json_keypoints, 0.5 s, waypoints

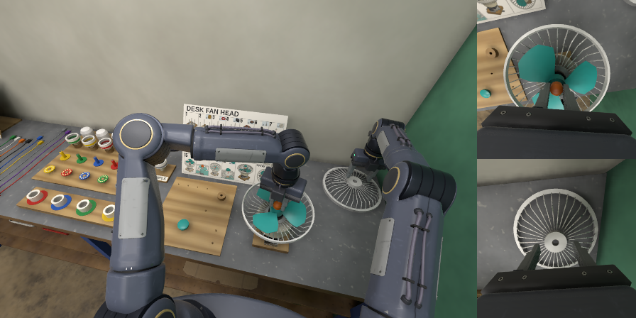R 662 -345 82, 0 0 -100, -1 -100 0, 66. L 410 -34 175, 0 0 -100, -27 -96 0, 25. Base. Camera 53 15 712, 69 14 -71, 19 -98 0
{"right": {"points": [661.2, -345.0, 202.5, 662.1, -302.0, 82.5, 661.1, -387.8, 82.4]}, "left": {"points": [409.7, -33.1, 295.4, 403.8, -55.1, 175.5, 415.8, -12.0, 175.3]}, "base": [0.0, 0.0, 0.000]}

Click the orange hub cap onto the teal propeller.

{"right": {"points": [662.2, -344.0, 202.9, 661.9, -301.2, 82.9, 661.9, -387.0, 83.0]}, "left": {"points": [409.6, -32.9, 298.7, 407.2, -42.7, 178.7, 412.7, -23.4, 178.7]}, "base": [1.0, 0.0, 0.001]}
